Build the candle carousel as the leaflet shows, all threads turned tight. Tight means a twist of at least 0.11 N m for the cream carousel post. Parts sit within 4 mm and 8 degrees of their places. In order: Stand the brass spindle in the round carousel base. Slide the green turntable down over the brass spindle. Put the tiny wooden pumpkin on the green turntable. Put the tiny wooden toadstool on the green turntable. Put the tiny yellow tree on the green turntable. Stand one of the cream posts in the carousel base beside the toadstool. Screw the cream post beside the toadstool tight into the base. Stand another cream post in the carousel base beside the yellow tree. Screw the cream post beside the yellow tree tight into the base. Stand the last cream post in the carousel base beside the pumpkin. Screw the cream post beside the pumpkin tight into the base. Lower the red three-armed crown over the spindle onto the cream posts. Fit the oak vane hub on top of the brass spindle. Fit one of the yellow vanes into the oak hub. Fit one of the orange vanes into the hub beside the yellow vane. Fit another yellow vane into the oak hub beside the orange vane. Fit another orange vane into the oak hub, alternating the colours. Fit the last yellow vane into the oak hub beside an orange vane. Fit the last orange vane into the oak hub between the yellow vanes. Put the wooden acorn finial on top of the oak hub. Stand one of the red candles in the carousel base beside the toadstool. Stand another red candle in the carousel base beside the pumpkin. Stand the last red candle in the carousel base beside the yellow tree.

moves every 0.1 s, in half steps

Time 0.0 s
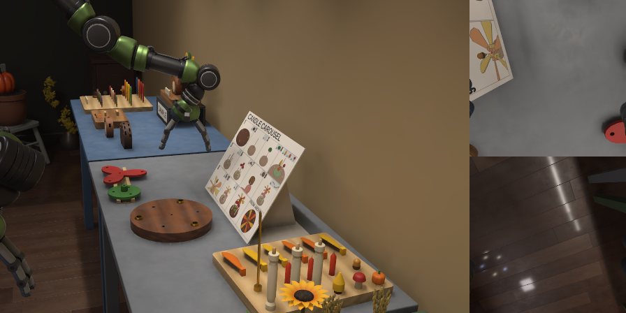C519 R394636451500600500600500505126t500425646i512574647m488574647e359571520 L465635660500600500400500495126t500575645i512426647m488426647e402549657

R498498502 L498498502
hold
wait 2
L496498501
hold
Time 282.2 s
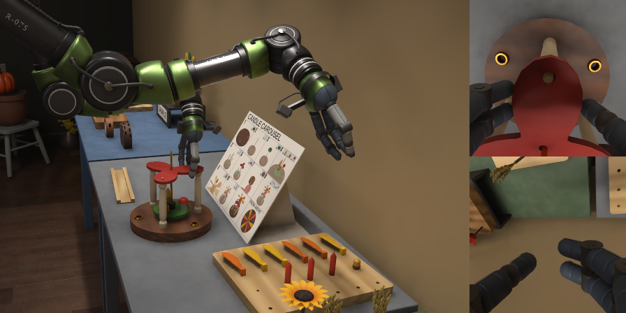C519 R553580486546585475484535592019t500481646i512518646m488518647e441553497 L472634604492600499530501405059t500538645i512462647m488462647e388585598

Lt500507500i500494500m500494500
Lt500505500
Li500497500
hold
L498496498
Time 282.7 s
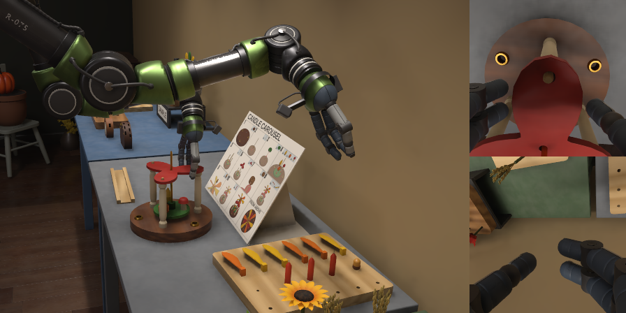C519 R553580486546585475484535592019t500481646i512518646m488518647e441553497 L472634604492600499530501405069t500543645i512457647m488457647e388585598

L498480498
L500464500t500503500i500498500m500498500
L503456505500496498500
L505458509500490498500
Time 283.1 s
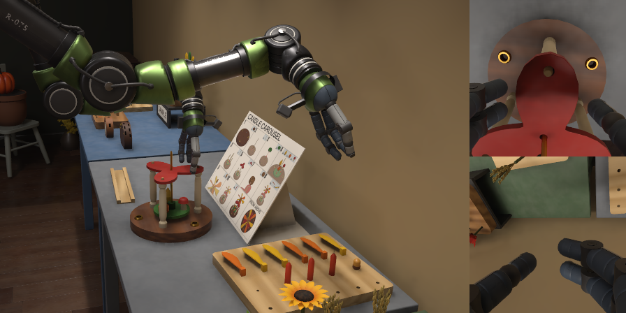C519 R553580486546585475484535592019t500481646i512518646m488518647e441553497 L473629604493600499530501405072t500545645i512456647m488456647e388585598

L509470518502480498500
L512482526505468497500
L517488531505462495500
L519490534503460494500
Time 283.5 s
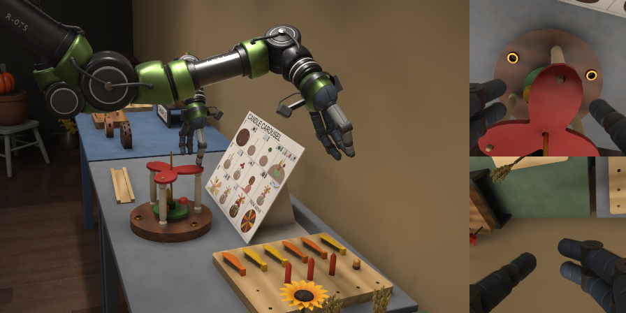C519 R553580486546585475484535592019t500481646i512518646m488518647e441553497 L475625608494600500546502411073t500546645i512456647m488456647e388585599

L519498546505460495500
L516512560507458495500
L510526573509458495500
L506534584511460496500
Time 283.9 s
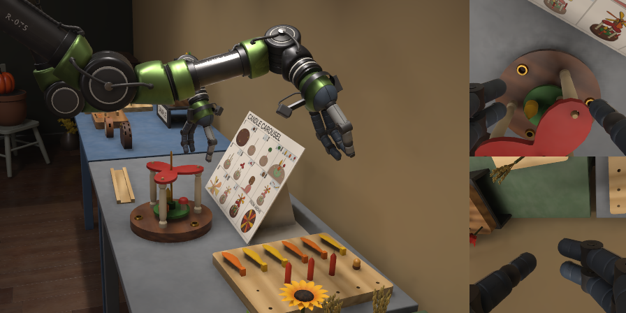C519 R553580486546585475484535592019t500481646i512518646m488518647e441553497 L479627618497600502567504426073t500546645i512456647m488456647e388585601

L501540591512460498500
L496542595512460498500
L492540594513460496500
L491534588513462496500
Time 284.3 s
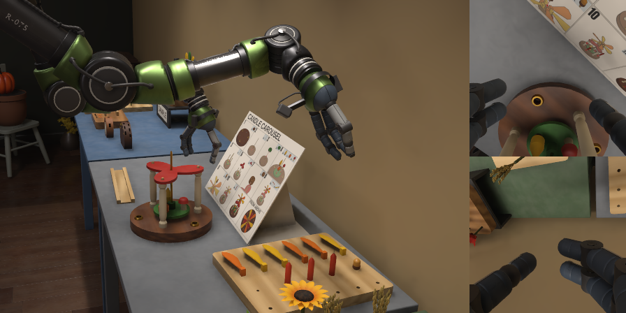C519 R553580486546585475484535592019t500481646i512518646m488518647e441553497 L479635635497600508584507446073t500546645i512456647m488456647e387585603

L492520559509474497500
hold
hold
L498498498502500498500
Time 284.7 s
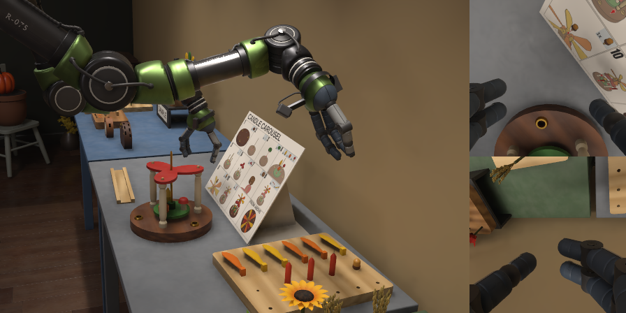C519 R553580486546585475484536592019t500481646i512518646m488518647e441553497 L478637643497599511589508456073t500546645i512456647m488456647e387584604

L498498498
hold
hold
B501505500
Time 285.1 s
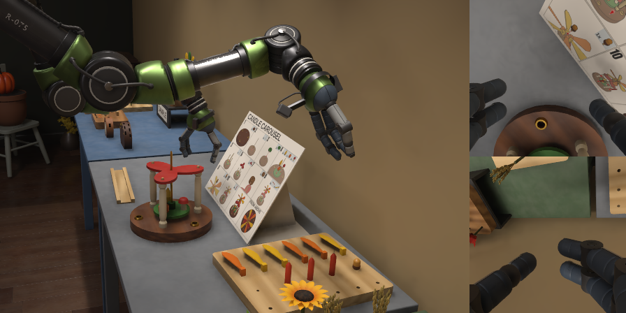C519 R553580486546585475484535592019t500481646i512518646m488518647e441553497 L478637643497599512589508456073t500546645i512456647m488456647e387585604

B502514500
B504525501
B505535501
B506544501
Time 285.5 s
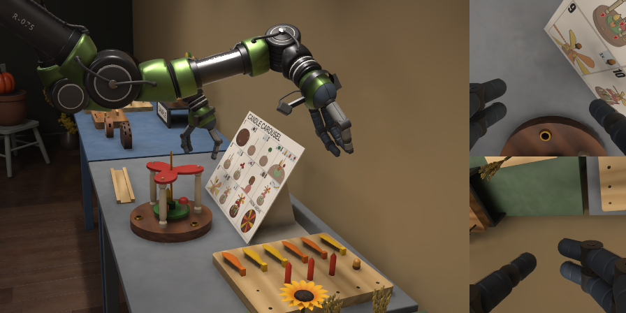C519 R554580495546585476484535592019t500481646i512518646m488518647e442553507 L479637652497599512589508456073t500546645i512456647m488456647e388585614

B507550501
B509555502
B509559502
B509561501
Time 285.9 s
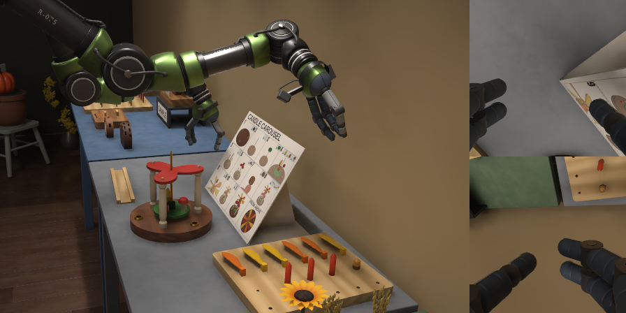C519 R556580521546585476483535592019t500481646i512518646m488518647e444553532 L480637678497599512590508457073t500546645i512456647m488456647e389585638

B509560501
B509558501
B508555502
B508550501
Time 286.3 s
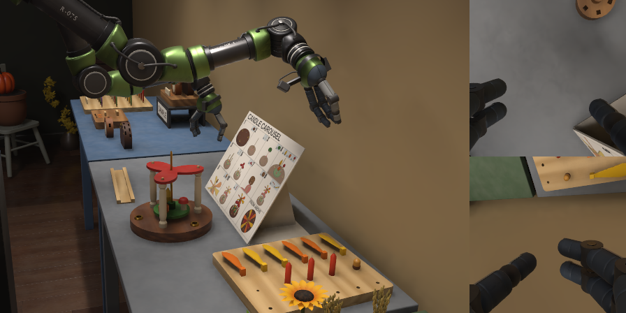C519 R559580548546585475483536592019t500481646i512518646m488518647e446553558 L482638705497599512590508457073t500546645i512456647m488456647e391585664

B507543501
B505534501
B503525501
B502516500
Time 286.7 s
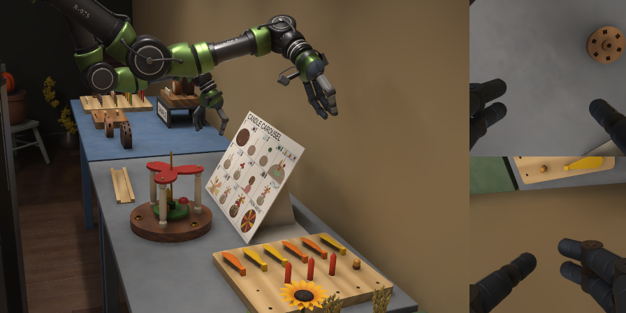C519 R560580565546585475483536592019t500481646i512518646m488518647e448553574 L483638721497599511590508457073t500546645i512456647m488456647e392585680

hold
hold
hold
hold
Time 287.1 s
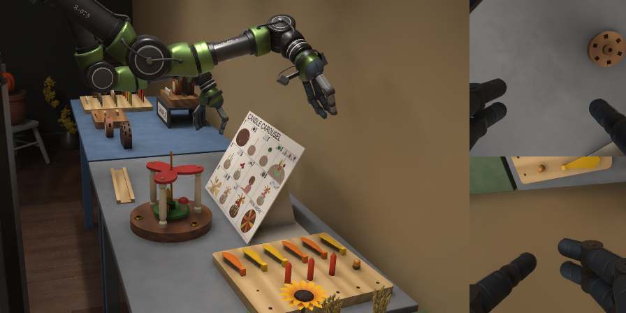C519 R560580565546585476483535592019t500481646i512518646m488518647e448553575 L483637721497599512590508457073t500546645i512456647m488456647e392585682

hold
hold
hold
hold
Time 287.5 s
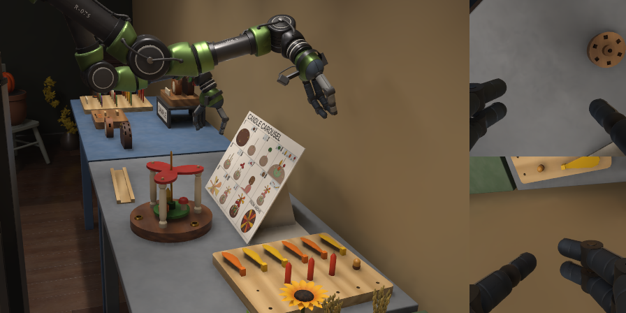C519 R560580566546585476483536592019t500481646i512518646m488518647e448553576 L483637722497599512590508457073t500546645i512456647m488456647e392585682

hold
L503500496
L523520498503500496500
L548544503503498494500
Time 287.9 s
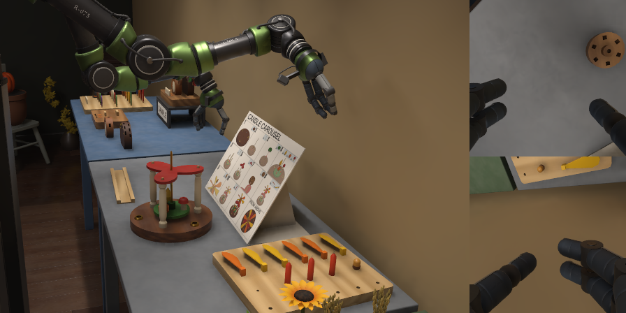C519 R560580566546585476483535592019t500481646i512518646m488518647e448553576 L484638722498599512590508457073t500546645i512456647m488456647e393584682

L567566502506498491500
L573576501506496489500
L573578501508496487500
L571574501511494486500
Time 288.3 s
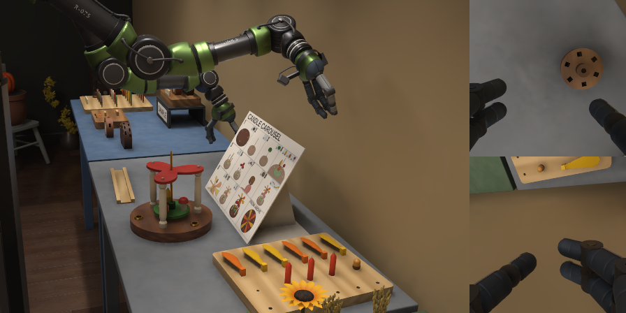C519 R560580566546585476483536592019t500481646i512518646m488518647e448553576 L497652723502599515591504459073t500546645i512456647m488456647e402581685

L563566501513496486500
L551556499512498488500
L531534499508498491500
L513514498
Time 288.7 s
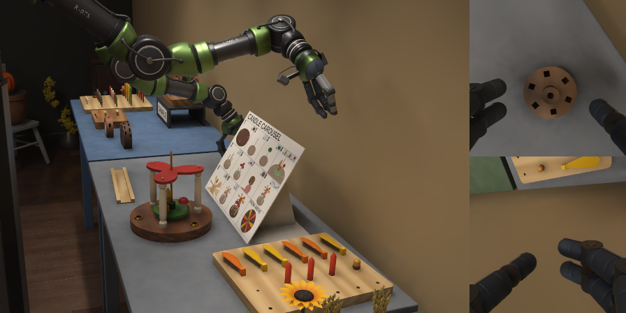C519 R560580566546585476483536592019t500481646i512518646m488518647e448553576 L507662723508597522592501461073t500546645i512456647m488456647e411576687

hold
hold
hold
L498512500
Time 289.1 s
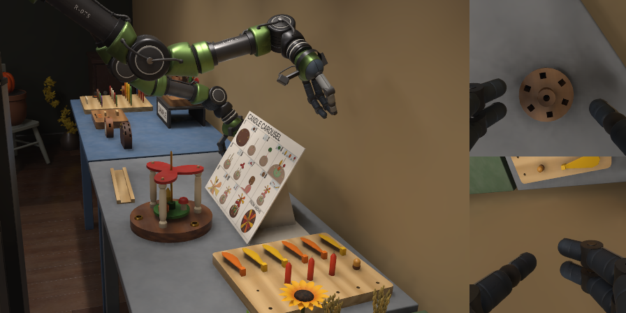C519 R560580566546585476483536592019t500481646i512518646m488518647e448553576 L508663723509597522592500462073t500546645i512456647m488456647e412576687

L498528500
L498536500
L498534500
L498528498
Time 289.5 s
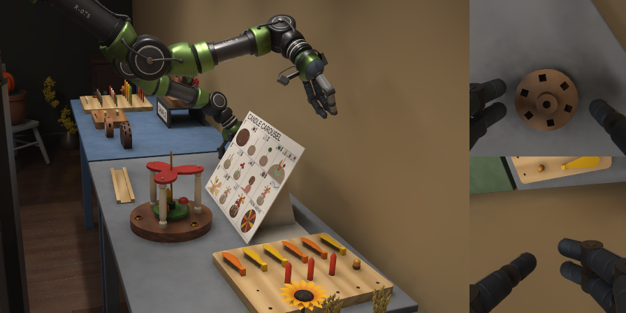C519 R560580566546585476483536592019t500481646i512518646m488518647e448553576 L508669723509597522592500462073t500546645i512456647m488456647e415574688

L498522498
hold
hold
hold
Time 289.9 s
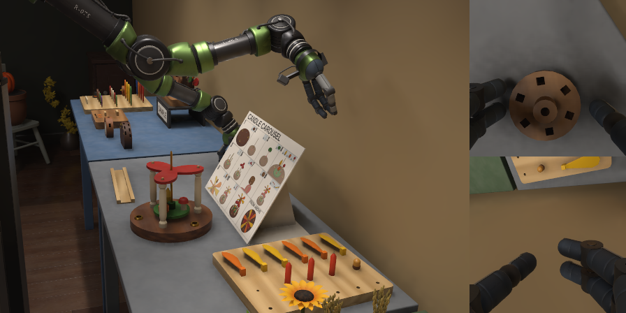C519 R560580566546585476483535592019t500481646i512518646m488518647e448553576 L508672723509597523592500462073t500546645i512456647m488455646e419571690

Lt500495500i500504500m500504500
R498498500 Li500505500m500505500
Lt500495500
Lt500495500i500505500m500505500
Lt500495500i500505500m500505500
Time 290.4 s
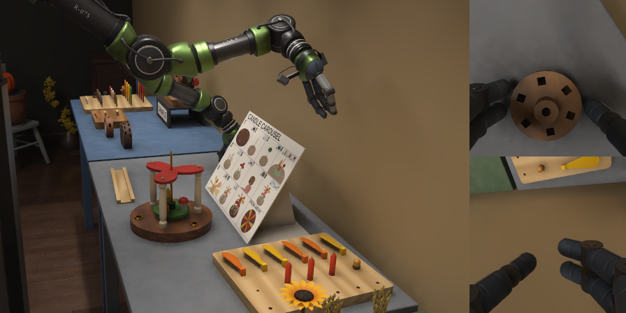C519 R560580566546585476483536592019t500481646i512518646m488518647e448553576 L508672723509597523592500462065t500541645i512460647m488456646e419571690

Lt500495500i500505500m500505500
Lt500495500i500505500m500500501
Lt500495500i500505500
Lt500500501i500501500m500501500
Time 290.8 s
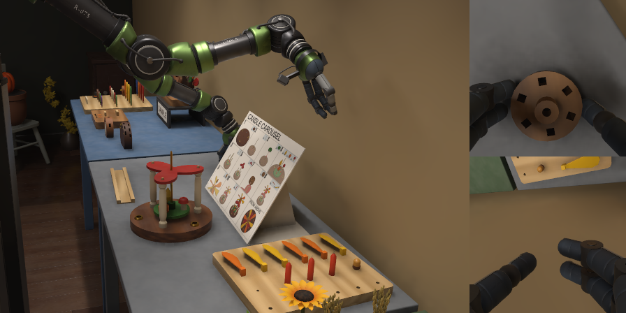C519 R560580566546585476483535592019t500481646i512518646m488518647e448553576 L508672723509597523592500462058t500536645i512464647m488457646e419571690

Lt500497499i500503499m500505500
Lt500492499i500507499m500509500
Lt500489497i500509498m500511499
Lt500490498
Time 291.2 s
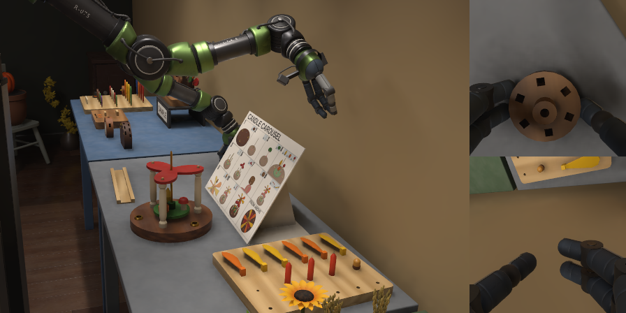C519 R560580566546585476483536592019t500481646i512518646m488518647e448553576 L508672723509597523592500462053t500533645i512464647m488462646e419571690

Lt500489498i500513498
L496498497i500515498m500505500
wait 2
L496488497
L496478497500502498500
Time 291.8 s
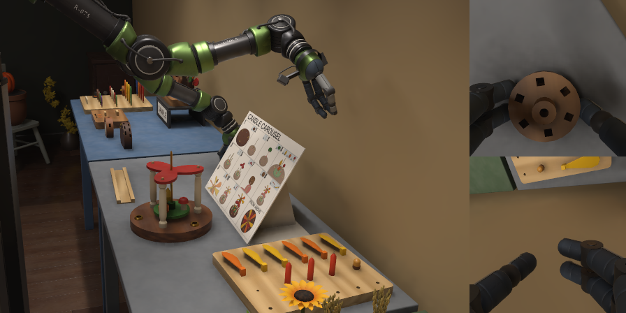C519 R560580566546585476483536592019t500481646i512518646m488518647e448553576 L508672723509597522592500462052t500533645i512464647m488463646e418572689

L494468491500506498500
L487466481500512500500
L476464463500520500500
L463460448500528500500
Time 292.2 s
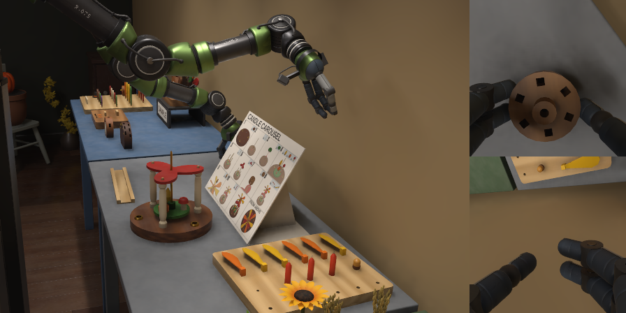C519 R560580566546585476483536592019t500481646i512518646m488518647e448553576 L507666720511597522590500456052t500533645i512464647m488463646e411577686

L449454432500536500500
L439448420500540502500
L437442411500542502500
L440440408498542502500
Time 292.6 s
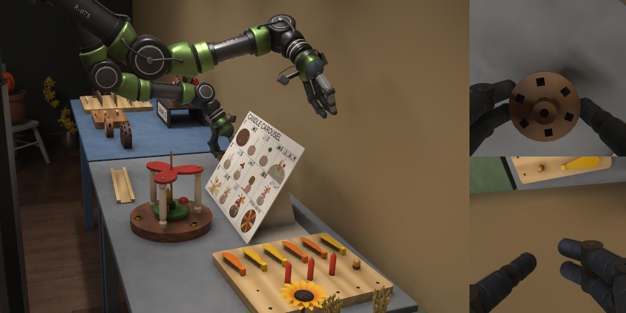C519 R560580566546585476483536592019t500481646i512518646m488518647e448553576 L497658707515597519577500436052t500533645i512465647m488463646e395584679

L446438405498542502500
L451438402498542502500
L458436397498542502500
L462436396498540502500
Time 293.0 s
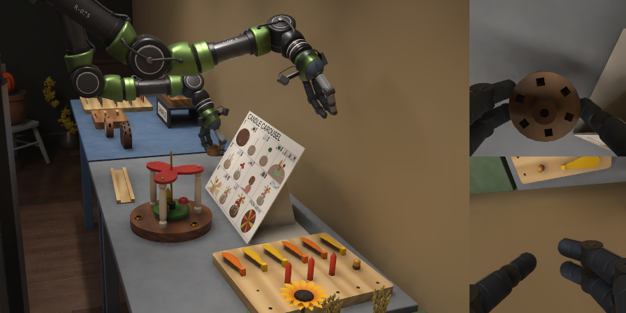C519 R560580566546585476483536592019t500481646i512518646m488518647e448553576 L488646689519597514557500418052t500533645i512465647m488463646e384587673

L468438395498540502500
L471440393498540502500
L473442391498542502500
L473442389498542502500
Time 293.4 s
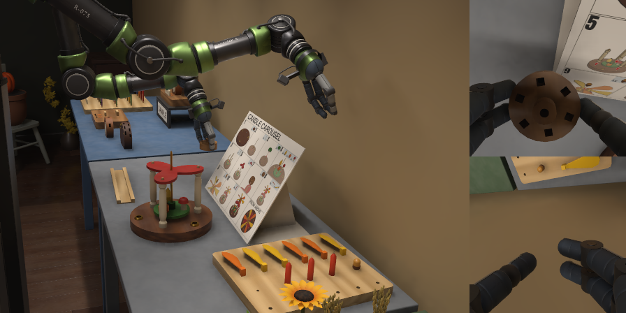C519 R560580566546585476483535592019t500481646i512518646m488518647e448553576 L483636670521597508535500406052t500533645i512465647m488463646e379588670

L473444389498542502500
L474446387498542500500
L474448387498542500500
L472450387498542500500
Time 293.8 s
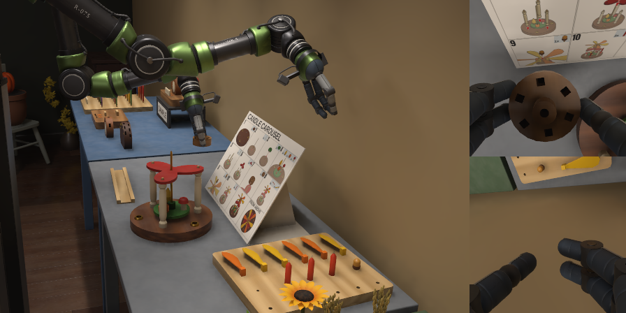C519 R560580566546585476483535592019t500481646i512518646m488518647e448553576 L478626650522597502510500400052t500533645i512465647m488463646e379588668

L470452387500544500500
L466454386500544500500
L464456388500544500500
L459460389498544500500
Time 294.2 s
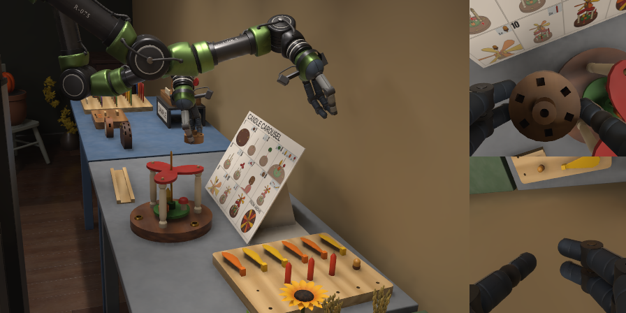C519 R560580566546585476483535592019t500481646i512518646m488518647e448553576 L473618630522597496483500402052t500533645i512465647m488463646e382588666

L457462389498544500500
L453466390498542500500
L453474400500538498500
L457482411498534498500
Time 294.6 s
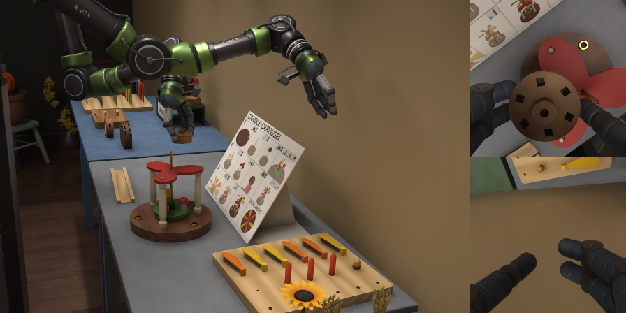C519 R560580566546585476483535592019t500481646i512518646m488518647e448553576 L465612610522597490458500409052t500533645i512465647m488463646e385587662

L464498430498528498500
L471510448498522500500
L483512470
L492504486
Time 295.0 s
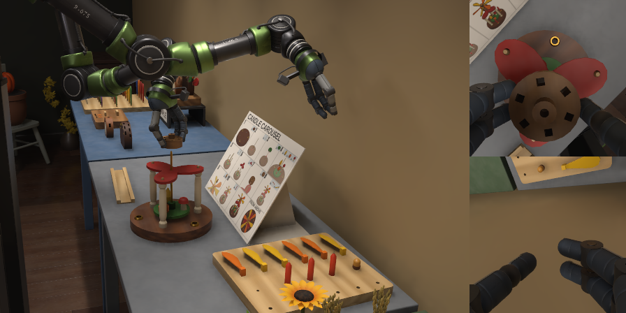C519 R560580566546585476483535592019t500481646i512518646m488518647e448553576 L460612599521597487445501416052t500533645i512465647m488463646e385587659

hold
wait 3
L498500502
L497500504
hold
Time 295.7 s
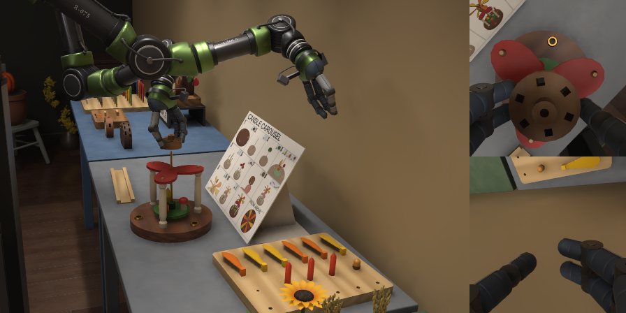C519 R560580566546585476483535592019t500481646i512518646m488518647e448553576 L460613599520597486445500417052t500533645i512465647m488463646e385587659

hold
hold
L498500502
L498504500502498500500
L498508500
